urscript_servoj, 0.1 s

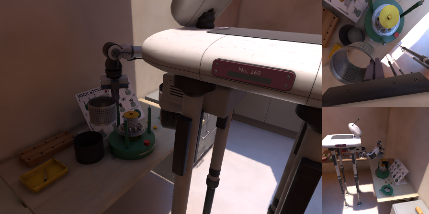R joints 72 109 -64 132 -59 95 104, 549 7 330, 1 0 -100, -61 -79 -1, 3. Torso joints 690. Base. Camera -98 585 725, 52 -74 -44, -81 -59 3
servoj([1.2509, 1.9067, -1.1169, 2.3039, -1.0296, 1.6536, 1.8142])
rq_move(248)
set_torso([0.690])
set_base([0.000, 0.000, 0.0000])

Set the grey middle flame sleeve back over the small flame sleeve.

servoj([1.4050, 1.8914, -1.0488, 2.2455, -0.9943, 1.7486, 1.8003])
rq_move(255)
set_base([0.000, 0.000, 0.0001])
